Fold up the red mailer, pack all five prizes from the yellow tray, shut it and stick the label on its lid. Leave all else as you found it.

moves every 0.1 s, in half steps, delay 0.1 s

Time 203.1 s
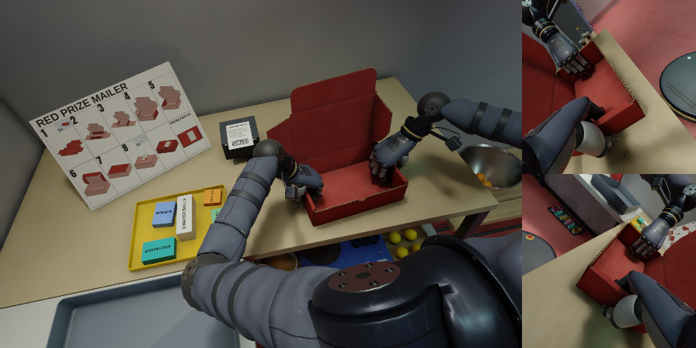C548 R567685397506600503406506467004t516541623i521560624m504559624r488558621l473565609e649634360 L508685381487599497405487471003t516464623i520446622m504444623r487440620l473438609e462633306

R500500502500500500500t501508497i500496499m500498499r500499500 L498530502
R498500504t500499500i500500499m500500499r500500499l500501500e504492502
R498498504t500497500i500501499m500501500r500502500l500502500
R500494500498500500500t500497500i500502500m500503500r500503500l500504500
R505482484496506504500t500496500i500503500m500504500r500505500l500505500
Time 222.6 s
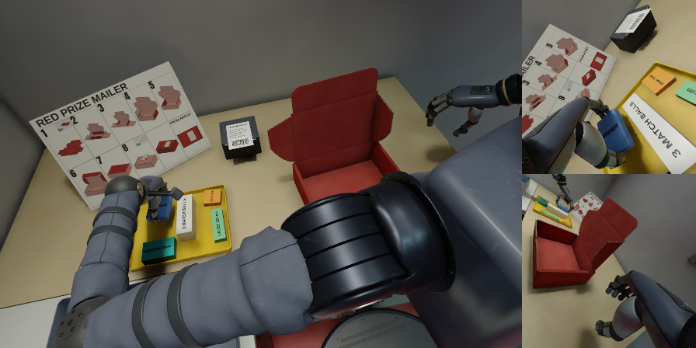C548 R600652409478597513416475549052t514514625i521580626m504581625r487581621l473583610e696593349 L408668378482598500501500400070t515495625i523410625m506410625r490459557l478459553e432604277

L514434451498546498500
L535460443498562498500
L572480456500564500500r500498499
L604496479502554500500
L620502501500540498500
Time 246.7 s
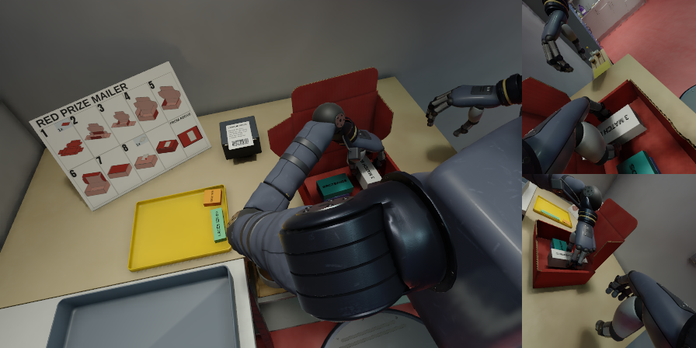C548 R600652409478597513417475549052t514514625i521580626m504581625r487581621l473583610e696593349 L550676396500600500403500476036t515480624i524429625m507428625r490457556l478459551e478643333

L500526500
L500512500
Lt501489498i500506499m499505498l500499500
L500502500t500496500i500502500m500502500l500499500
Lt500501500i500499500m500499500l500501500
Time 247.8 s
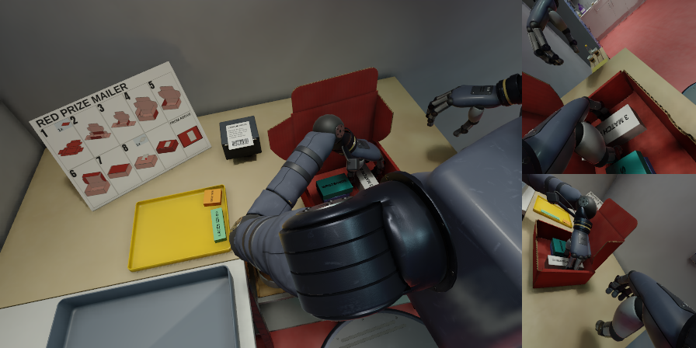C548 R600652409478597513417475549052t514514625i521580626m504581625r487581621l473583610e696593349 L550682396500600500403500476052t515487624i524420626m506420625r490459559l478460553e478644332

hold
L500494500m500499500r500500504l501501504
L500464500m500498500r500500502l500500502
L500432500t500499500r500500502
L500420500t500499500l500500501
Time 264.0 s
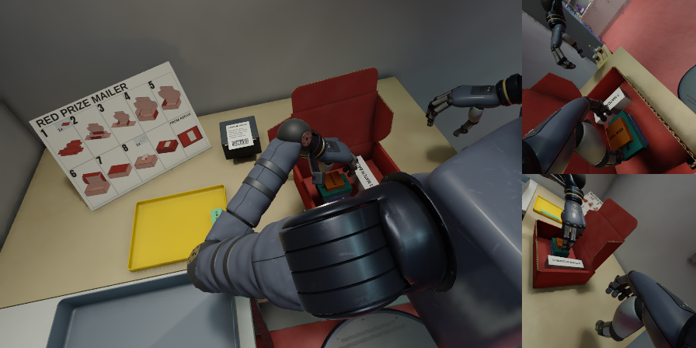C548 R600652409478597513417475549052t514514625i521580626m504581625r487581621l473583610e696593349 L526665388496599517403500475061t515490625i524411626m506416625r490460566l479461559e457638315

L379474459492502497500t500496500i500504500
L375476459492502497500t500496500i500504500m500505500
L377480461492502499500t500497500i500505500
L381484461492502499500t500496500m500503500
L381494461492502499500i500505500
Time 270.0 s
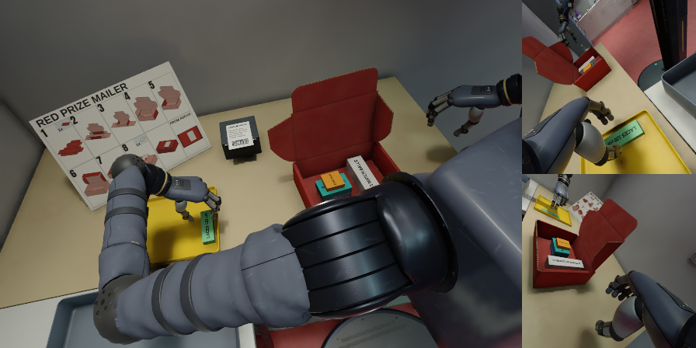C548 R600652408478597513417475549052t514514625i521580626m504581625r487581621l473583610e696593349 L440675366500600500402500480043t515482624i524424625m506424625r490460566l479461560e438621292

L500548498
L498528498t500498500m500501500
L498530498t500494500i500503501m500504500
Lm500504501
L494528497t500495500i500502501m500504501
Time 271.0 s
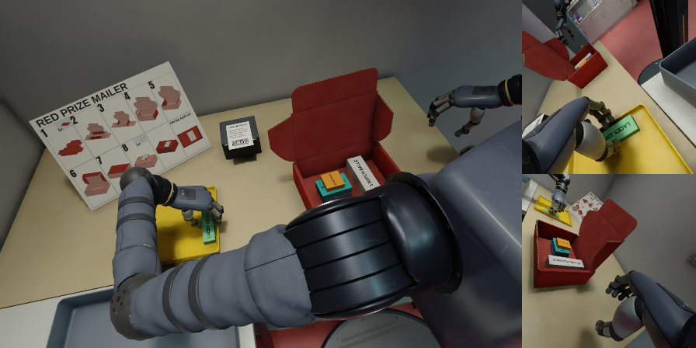C548 R601652408478597513417474549052t514514625i521580626m504581625r487581621l473583610e696593349 L441681367502600501402502480026t515473625i524428624m506435625r490460566l479461560e440623293

Lt500495500m500503500
Lt500495500i500498501m500500499
Lt500494500
Lt500494500
Lt500494499i500498501m500501500
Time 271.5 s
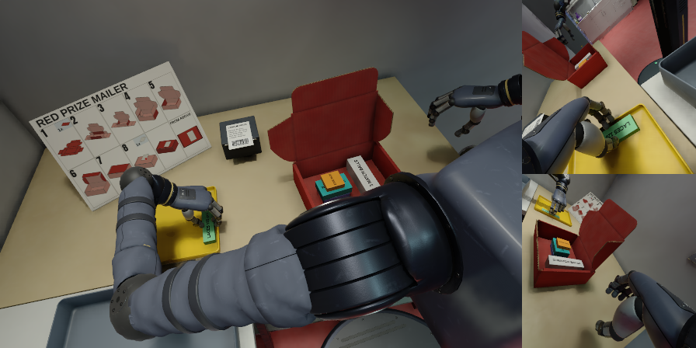C548 R600652408478597513417474549052t514514625i521580626m504581625r487581621l473583610e696593349 L441681367502600501402502480022t515468625i524427624m506434625r490460566l479461560e439623293

Lt500493499i500498501m500501500
L496504502500500500500t500493499
Lt500498499
Lt501495498i499501500m500504498r500500498l500500498
Lr500500497
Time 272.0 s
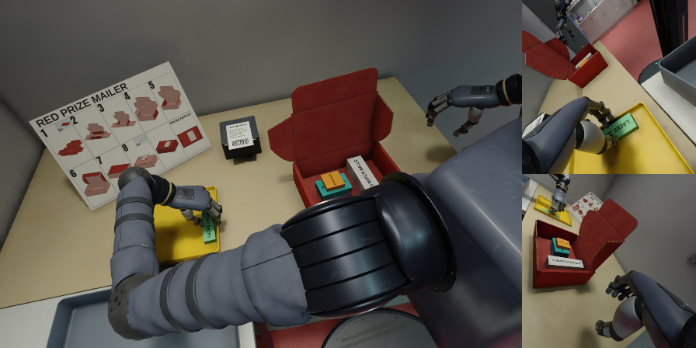C548 R600652409478597513416475549052t514514625i521580626m504581625r487581621l473583610e696593349 L440681367502600501402502480021t515464624i524424625m506431626r490460566l479461559e439623293

L500504500l500500497
L500500500500500500500r500500497
Li500501500l501499498
hold
Lr500499499l500499499
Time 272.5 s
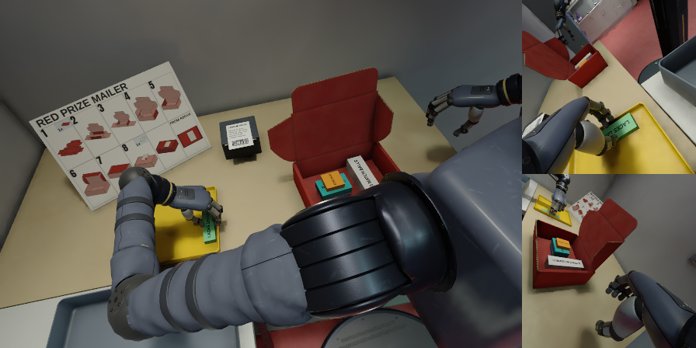C548 R600652408478597513417475549052t514514625i521580626m504581625r487581621l473583610e696593349 L440681367502600501402502480021t515464624i523425625m506432626r490460562l479460556e439622293

Lt500497499m500504499l500500499
Lt500503500m500501499r500500501l500501501
Lt500513500i500499500m500495500r500500502l500500502
Lt500517500m500492500r500499503l500500502
Lt500517500r500500502l500500502
Lr500500502
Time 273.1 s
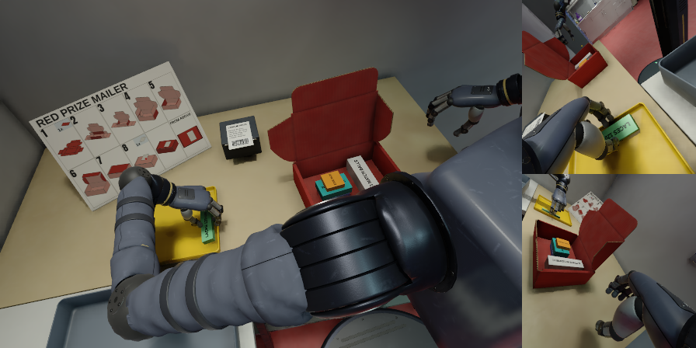C548 R600652408478597513417475549052t514514625i521580626m504581625r487581621l473583610e696593349 L440681367502600501402502480036t515477624i523424625m506426625r490459564l478460557e439622293

Lt500503500
Lm500498500r500500502l500500501
L500494500498500502500m500498500
L500478498497500506500m500498500
L500458496l501501501
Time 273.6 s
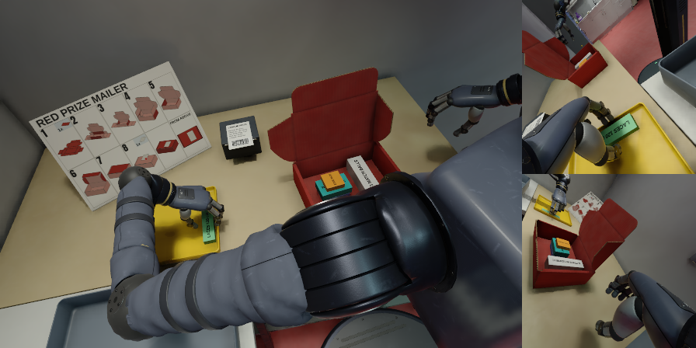C548 R600652409478597513417475549052t514514625i521580626m504581625r487581621l473583610e696593349 L440680367501600500402501480043t515483624i523424625m506424625r490459566l478460559e439621292

L500440496
L500438498m500501500
L500462502
hold
hold
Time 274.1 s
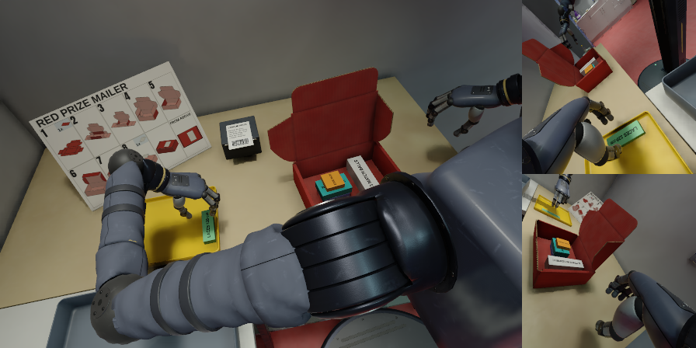C548 R600652408478597513417475549052t514514625i521580626m504581625r487581621l473583610e696593349 L440667366499600500402499480043t515483624i523424625m506424625r490459566l479461560e436617291

hold
L504536498520502504500t500502500i500497500m500497500
L506568497536502507500
L505572494526502504500
L500560498
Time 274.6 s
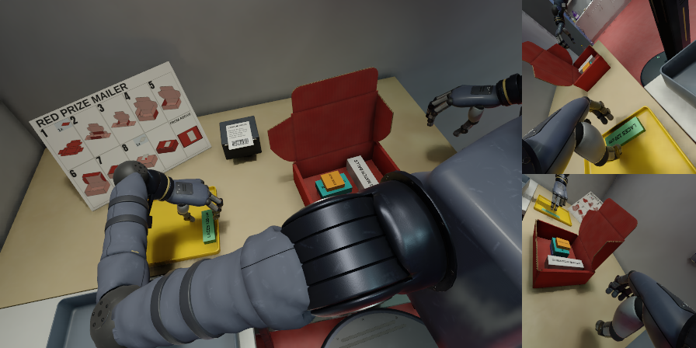C548 R600652408478597513417475549052t514514625i521580626m504581625r487581621l473583610e696593349 L441677367496599515402499481047t515484624i523422625m506422625r490459566l479461560e438620284

L500540502
L500520500t500495500m500504500
Lt500494500m500501500
L500500498m500499500
Lt500496500
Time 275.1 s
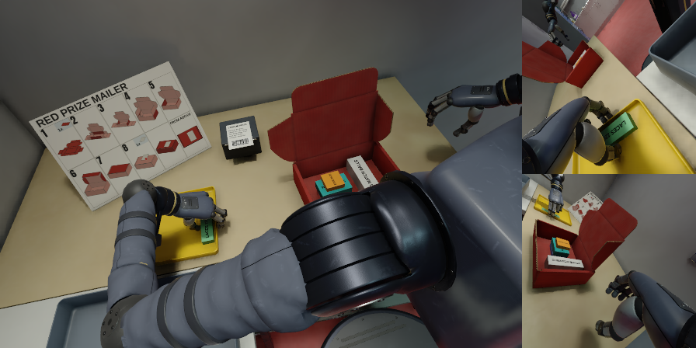C548 R600652409478597513417475549052t514514625i521580626m504581625r487581621l473583610e696593349 L441684367496599517402500482043t515480624i523421625m506423625r490459566l479461560e439623284

Lt500496500m500499500
Lt500496500
Lt500496500
Lt500496500
Lt500496500
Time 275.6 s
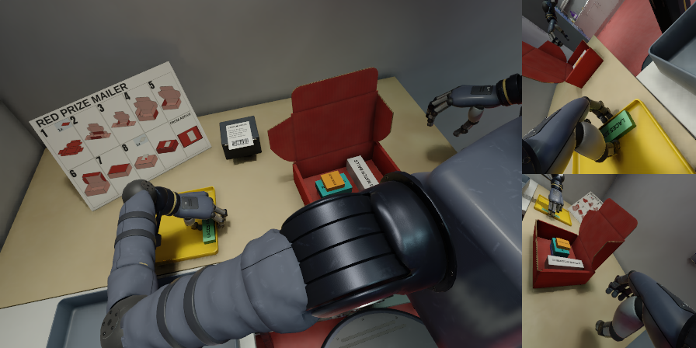C548 R600652409478597513417475549052t514514625i521580626m504581625r487581621l473583610e696593349 L441684367496599517402500482038t515475624i523421625m506421625r490459566l479461560e439623284

Lt500496500
Lt500496500
Lt500499500
Lt500497499i500502500m500502500r500500499l500500499
Lt501493498i500505500m500505499r500500497l500500498
Lt501488496i500507499m500507498l501500497
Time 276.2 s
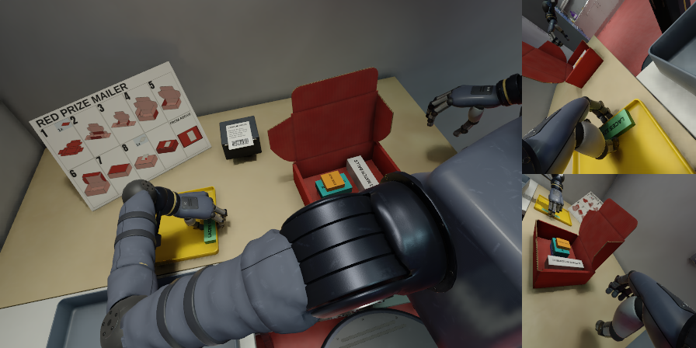C548 R600652408478597513417475549052t514514625i521580626m504581625r487581621l473583610e696593349 L441684367496599517402500482033t515470624i523422625m506422625r490459566l479461559e439623284

Lt501488496r500500497
Lt501488496i500506499m500507498r500500497l501499497
Lm500507499r500500497
Lr500500497l500500498
Lr500500497l500500498
Ll500500498
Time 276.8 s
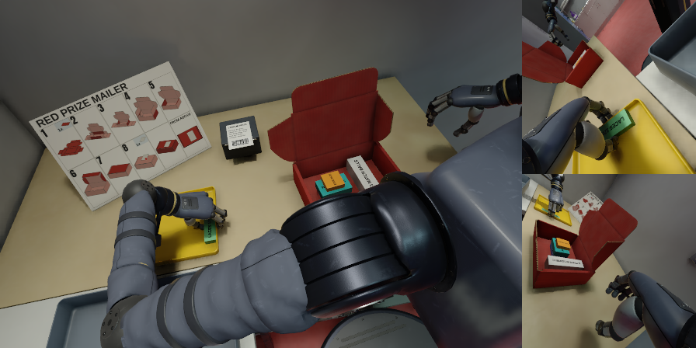C548 R600652409478597513417475549052t514514625i521580626m504581625r487581621l473583610e696593349 L441684367496599517402500482030t515469624i524424625m507423625r491459560l479461555e439623284

Lr500499497l500499498
Ll500499498
Lr499499498
Lr499499499l500499499
Lr499499499l500499499
Lr500499499
Lr500499499
hold
hold
hold
hold
hold
hold
hold
hold
hold
Lt501489497
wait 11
Lt502489497
hold
hold
hold
L500498500
L500496500
Li499506500
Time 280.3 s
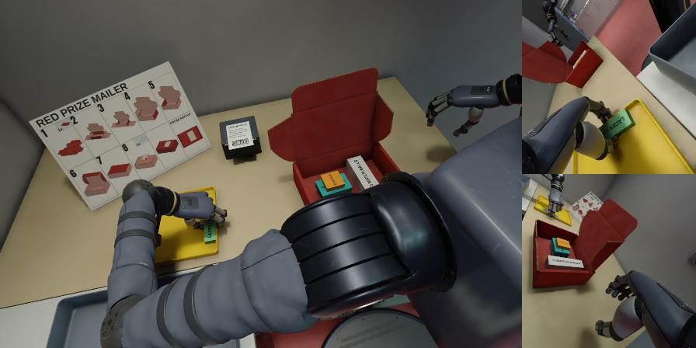C548 R600652409478597513417475549052t514514625i521580626m504581625r487581621l473583610e696593349 L441684367496599517402500482030t516469624i524424625m507423625r490457556l478458551e439623284

hold
Lt501488497
Li499505499
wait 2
Lt501489497m499506499
Lt501495499i500502500m500503500
Lt500501500i500499500m501500500
Lt500502500i500498500m500498500
Lt500503500i500497500m500497500
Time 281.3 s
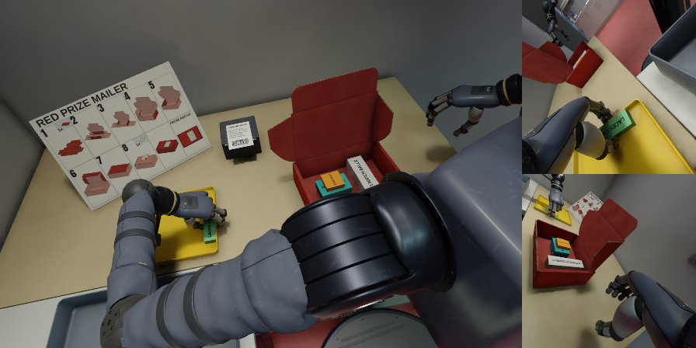C548 R600652409478597513417475549052t514514625i521580626m504581625r487581621l473583610e696593349 L441684367496599517402500482034t516471624i523423625m507422626r490457556l478458551e439622284

Lt500503500i500496500m500496500
Lt500511500i500495500m500495500r500501502l500501501
Lt500511500i500499500m500499500r500501504l500501503
Lt500509500i500503500m499502500r500503505l501503504
Lm499504500r500501506l501501505
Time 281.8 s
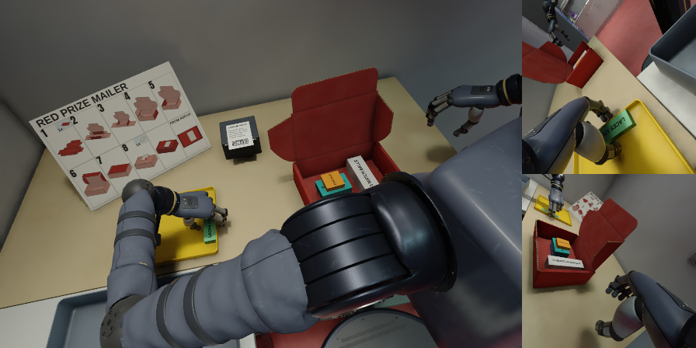C548 R600652409478597513417475549052t514514625i521580626m504581625r487581621l473583610e696593349 L441684367496599517402500482048t515482624i523419625m507419626r490459560l478460554e439622284

Lt500502500i500502500
L500478500r500500504l500500503
L500446500
L500426500r500500502l500500502
L500424500
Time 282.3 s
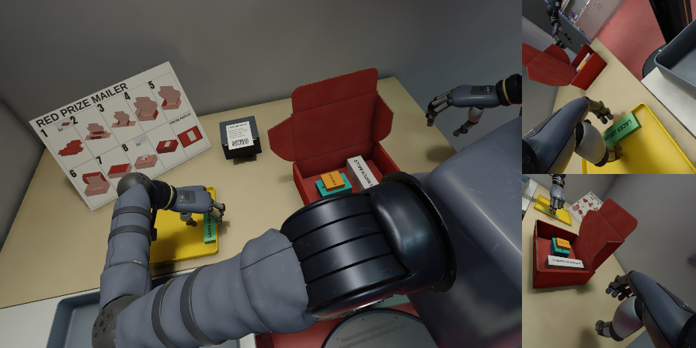C548 R600652409478597513417475549052t514514625i521580626m504581625r487581621l473583610e696593349 L441674367496598517402499481047t515484624i523422625m506421626r490460565l479461558e437618283

L502444500
L500476500
hold
hold
L500504500498500500500t500499500i500501500m500501500
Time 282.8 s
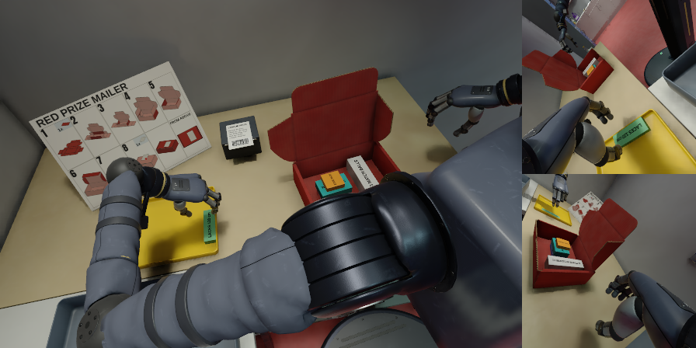C548 R600652409478597513417475549052t514514625i521580626m504581625r487581621l473583610e696593349 L441666367496599517402499481047t515484624i523422625m506421626r490460566l478461559e436615282

L502520502488502499500t500491500i500509500m500510500
L504538504478506496500t500498500i500501500m500501500
L505548507476506496500t500493499i500503499m500503499r500500499l500500499
L504548504482504498500t500496500i500506500m500506500r500500501l500500501
L502542500490502499500t500490500i500512500m500512500
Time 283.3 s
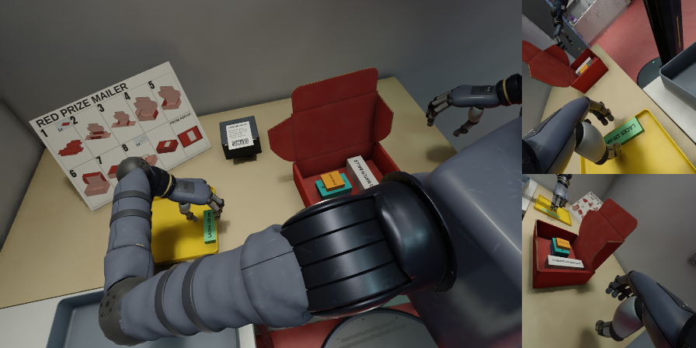C548 R600653409478597513417475549052t514514625i521580626m504581625r487581621l473583610e696593349 L441676367499600501401499485035t515477624i524427625m506427625r490460565l478461559e439621292

L500534498t500491500i500511500m500512500r500500501
L500520498t500491500i500505500m500506500
Lt500497500i500505500m500504500
Lt500498500
Li500501500m500502500
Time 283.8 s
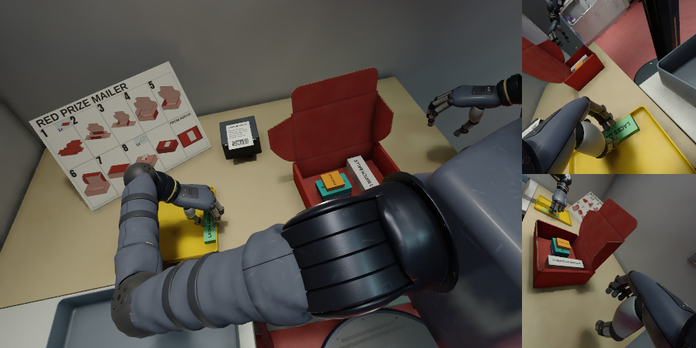C548 R600652408478597513417475549052t514514625i521580626m504581625r487581621l473583610e696593349 L442680367500600500401500486013t516468624i524439626m506440625r490460566l478461560e440623294

Lt500492498i499504499m500504498r500500498l501500498
Lt501487496i499507498m500507497r500500497l501500497
Lr500500497
L498504502t500495498m500503499r500500497l501500497
L493502505t499509503i501496501m500495502r500500499l501500500
L487504507i501495502r500500502l500500502
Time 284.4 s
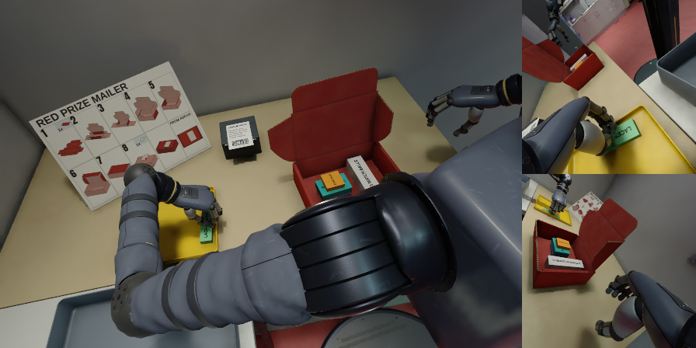C548 R600652408478597513417475549052t514514625i521580626m504581625r487581621l473583610e696593349 L441681367500600499401499485000t516456621i523445624m506446623r490460563l479461556e440623295

L485504509t499509503i501495502m500495502r500500502l500500502
L485506511t499509503i500497501m500496502r500500502l500500502
L485508511t499508502r500500502
L487508509t498507502i500499500m501498501l500500501
Lt498507502m501498501
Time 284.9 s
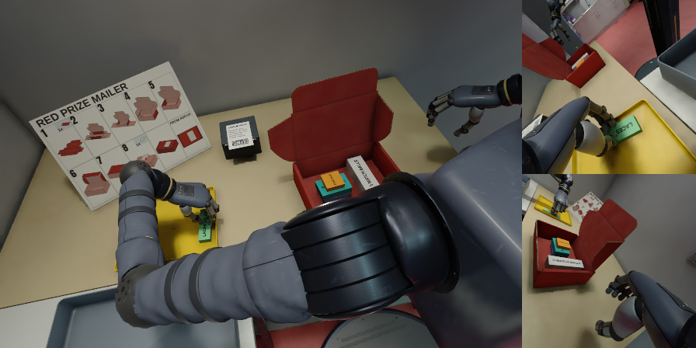C548 R600652408478597513417474549052t514514625i521580626m504581625r487581621l473583610e696593349 L438681370500600500401500485009t517464624i524439626m506441625r490460566l479461559e440623298

Lt497507502i500501500
L496510500
Lt496507501i500502499m500498501
L498496500t496514501i500496499m500492501
L498476500t496515501m500491501
L498456500500502498500t499508500m500494500
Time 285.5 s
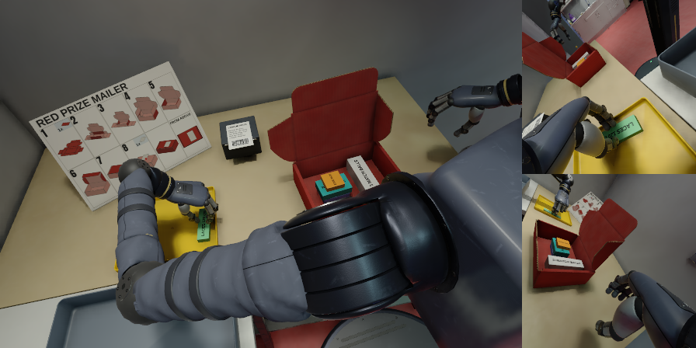C548 R600653409478597513417475549052t514514625i521580626m504581625r487581621l473583610e696593349 L437678370499600499401499485025t513475625i524436625m507434626r490460566l479461559e440623298

L500442498t501506499i500490500m500492499
L502444498t502508499i500487500m500489499
L500468498t502507499
hold
hold
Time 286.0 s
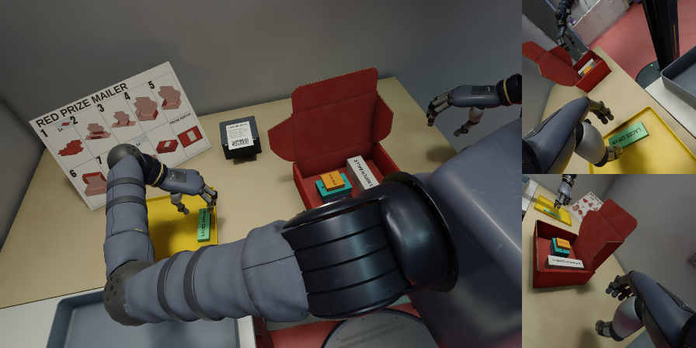C548 R600652408478597513417475549052t514514625i521580626m504581625r487581621l473583610e696593349 L438668370500600500401500486047t515485624i524422625m507422625r490460566l479461559e438619297

hold
L502514498500504500500t500492500i500506500m500506500
L502530496502508500500t500488500i500512500m500512500
L503540494502508498500t500488500i500512500m500512500
L500542496500506498500t500490500i500512500m500512500
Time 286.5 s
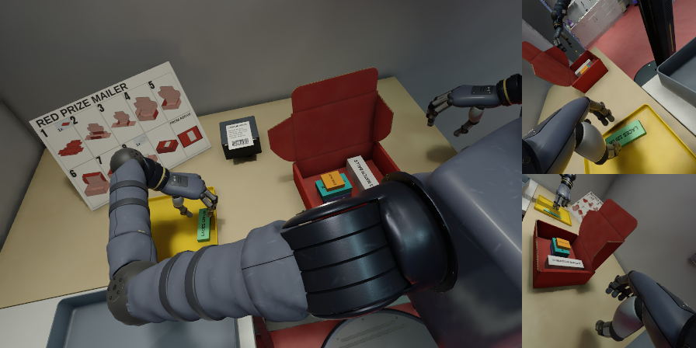C548 R600652409478597513417475549052t514514625i521580626m504581625r487581621l473583610e696593349 L438674369500600500400500491028t515475624i524432625m507431625r490460566l479461559e439621298

L500540498t500491500i500505500m500505500
L500532500t500498500i500505500m500505500
L502518500t500498500i500503500m500504500
L500506500t500501500i499501500m499501500
Lt500494499i499502499m499502499r500500499l500500499
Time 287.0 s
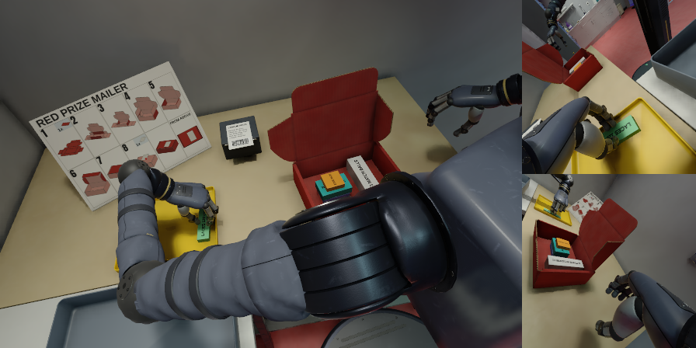C548 R600652408478597513417475549052t514514625i521580626m504581625r487581621l473583610e696593349 L438680369501600500400501492014t515469624i524440625m507439625r490460566l479461559e441623299

Lt501489497i499505498m499505498r500500497l500500497
Lt501493498i500503499m500503499
L500502500r500500497
L502504500r500500497l500499498
L499506506
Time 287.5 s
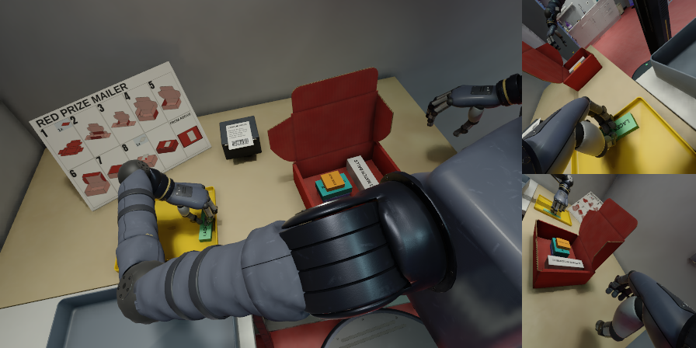C548 R600652408478597513417475549052t514514625i521580626m504581625r487581621l473583610e696593349 L438681369501600500400501492004t516462622i523443624m506443624r490460562l478460556e441624299

L499508512r500499498
L499508516
L496506518
L496506518
L497506516
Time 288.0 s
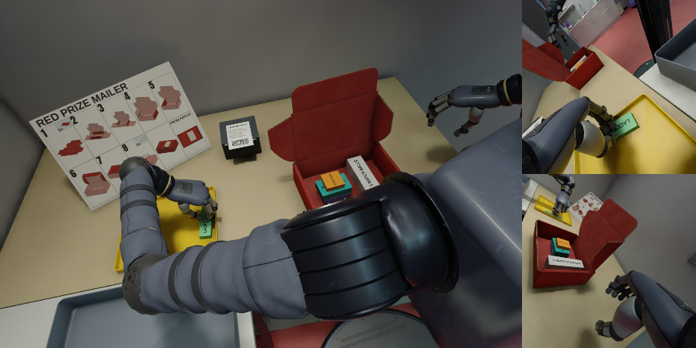C548 R600652408478597513417475549052t514514625i521580626m504581625r487581621l473583610e696593349 L437681372501600500400501492003t516462622i523443624m506443624r490459561l478460555e442624303

L499506510i500500501
L499506506
hold
hold
L498478500t500499500m500501500
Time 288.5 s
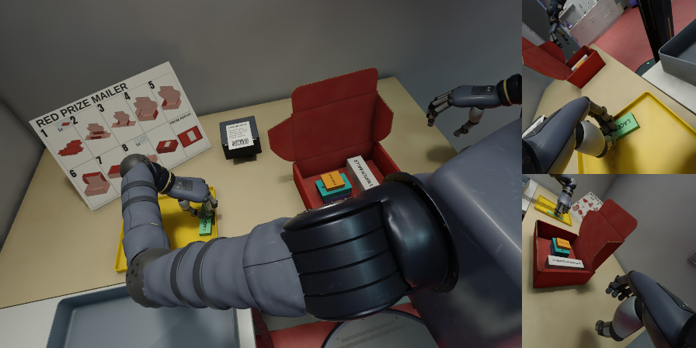C548 R600652408478597513417475549052t514514625i521580626m504581625r487581621l473583610e696593349 L437681374501600500400501492003t516461622i523444624m506443624r490459561l478460555e442624305

L498454498500502502500t499501501i500497501m500499501r500500501l501501501
L498440496t499512502i500489501m500490501r500500502l500500502
L500442496t499523502i500482501m500480501r499500504l500500502
L500464498t500521501i500481500m500481500l500500502
L500488498m500488500r500500502l500500502
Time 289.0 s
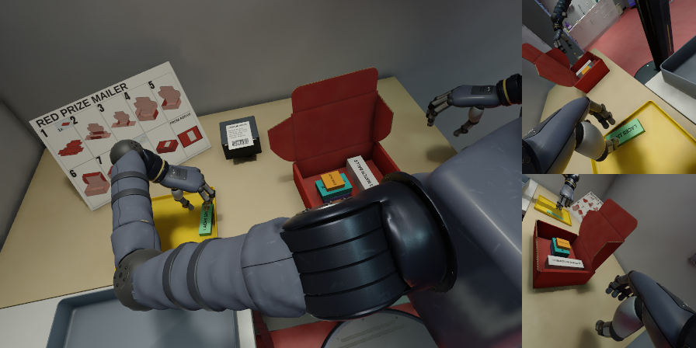C548 R600652408478597513417475549052t514514625i521580626m504581625r487581621l473583610e696593349 L437668373500600500400500493038t515480624i523427626m506426625r490459564l478460557e439620303

L498498500500500500500t500505500r500500502
Ll500500501
L500500500r500501501
Ll501501501
L502498500500482500500t500506500i500494500m500494500
L502496502500450500500
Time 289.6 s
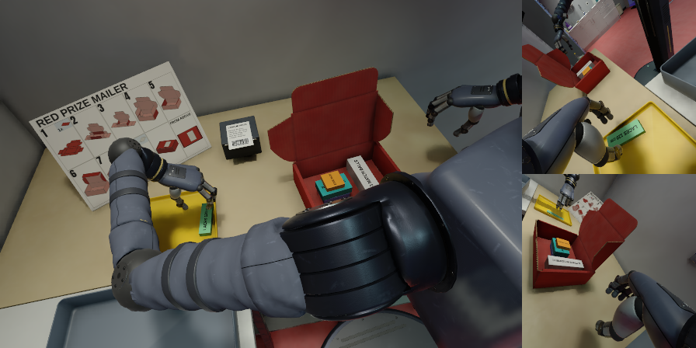C548 R600652409478597513417475549052t514514625i521580626m504581625r487581621l473583610e696593349 L437668373500600500400500491048t515485624i523421625m506421625r490460566l479461559e439620301

L500494500500428500500t500508500i500493500m500493500
L500492500502420500500t500508500i500493500m500493500
L502492500502420500500i500494500m500494500
L502492502500420500500t500509500i500491500m500491500
L502492502502420500500t500506500i500494500m500494500e490460433
